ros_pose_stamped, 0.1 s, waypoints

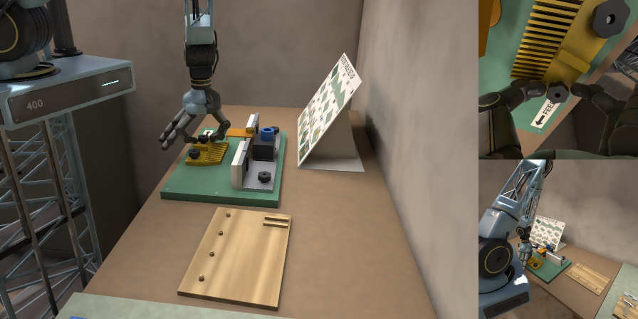R 273 393 46, -1 1 -100, -67 -75 0, 36, tips 0 -30 157, 30 125 157, 0 29 160, -30 125 156. Base. Camera 943 -490 518, -47 77 -44, 86 52 -1
pose: {position: {x: 0.2733, y: 0.3926, z: 0.0463}, orientation: {x: -0.935, y: 0.356, z: 0.006, w: 0.001}}
gripper: {position: 0.0358}
thumb: {thumb_x: 0.0000, thumb_y: -0.0301, thumb_z: 0.1575}
index: {index_x: 0.0303, index_y: 0.1246, index_z: 0.1571}
middle: {middle_x: 0.0000, middle_y: 0.0290, middle_z: 0.1600}
ring: {ring_x: -0.0303, ring_y: 0.1250, ring_z: 0.1565}
base: {forward: 0.0000, left: 0.0000, turn_left: 0.000}

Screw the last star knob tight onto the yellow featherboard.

pose: {position: {x: 0.2679, y: 0.3983, z: 0.0480}, orientation: {x: -0.967, y: 0.257, z: 0.003, w: 0.000}}
gripper: {position: 0.0370}
thumb: {thumb_x: 0.0000, thumb_y: -0.0312, thumb_z: 0.1576}
index: {index_x: 0.0303, index_y: 0.1248, index_z: 0.1574}
middle: {middle_x: 0.0000, middle_y: 0.0280, middle_z: 0.1597}
